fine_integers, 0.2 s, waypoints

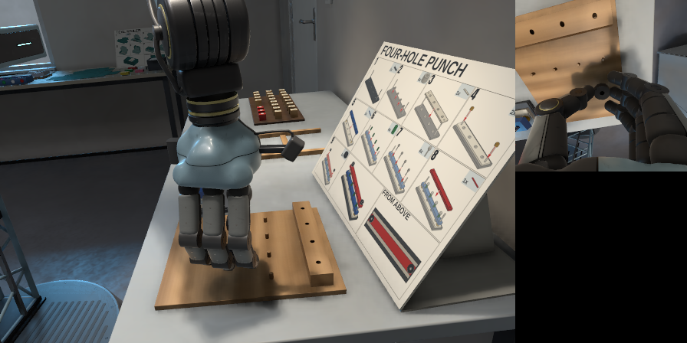R 694 -358 61, 1 0 -100, -18 -98 0, 24, tips 0 -23 175, 30 19 177, 0 24 178, -30 18 176. Base. Camera 768 -801 360, -7 91 -40, 100 4 -8
69358,-35771,6051,-31270,2772,-102,2435,0,-2321,17466,3034,1874,17650,0,2444,17814,-3034,1839,17637,0,0,0

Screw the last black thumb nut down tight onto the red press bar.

69350,-35662,7135,-31281,2633,-100,971,0,-1701,17235,3034,1860,17655,0,1563,17530,-3034,1824,17642,4,0,2
